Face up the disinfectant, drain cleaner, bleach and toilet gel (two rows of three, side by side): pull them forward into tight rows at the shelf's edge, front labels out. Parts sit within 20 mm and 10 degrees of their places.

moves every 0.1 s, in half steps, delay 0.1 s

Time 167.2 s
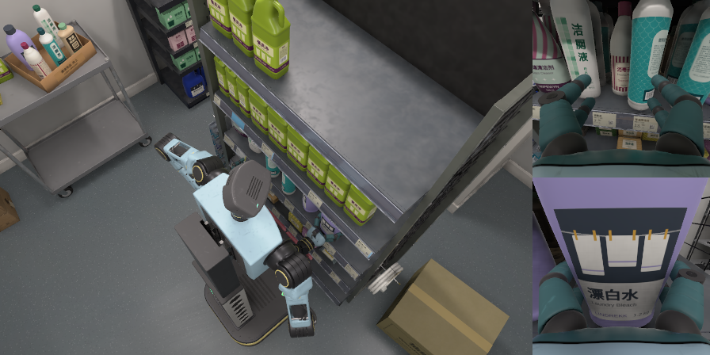C562 R561894404578500563563500422102t518441631i519560631m481557632r481444632e519867298 L470886469570500572572500430078t519547631i519453632m481453631r481548631e391832465

R587492435
R607492437
R622494448e564462473
R633492460e565468487
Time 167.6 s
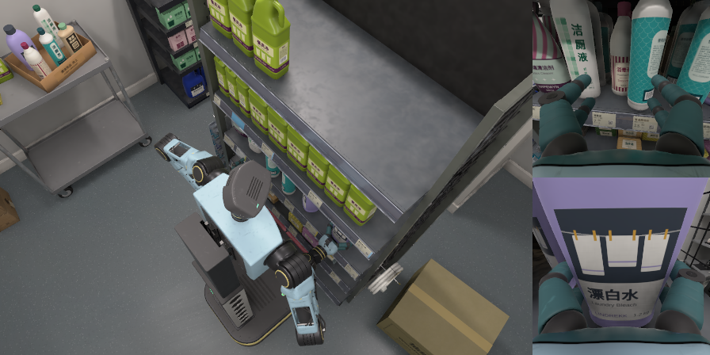C562 R575894394577500563563500423102t518441631i519560631m481557632r481444632e526861291 L470886469570500572572500430078t519547631i519453632m481453631r481548631e391832465

R636494476e560478504
R637492492e555490519
R629492512e548502537
R618492529e543512550
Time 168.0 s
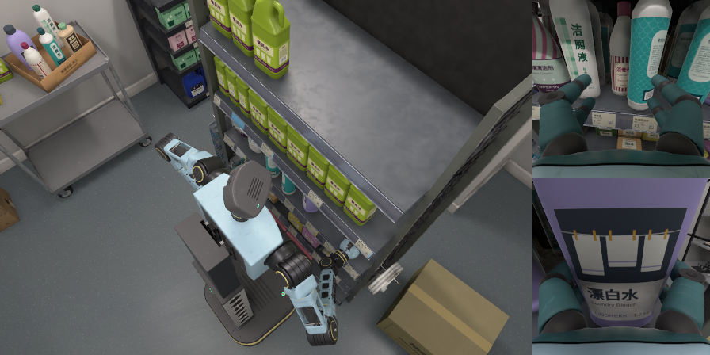C562 R597894391577500563563500423102t518441631i519560631m481557632r481444632e536857290 L470886469570500572572500430078t519547631i519453632m481453631r481548631e391832465

R598492539500502500500e534516556
R578492541m500460500r500539501e528518556
R556492535e522514547
R541494528e518510537
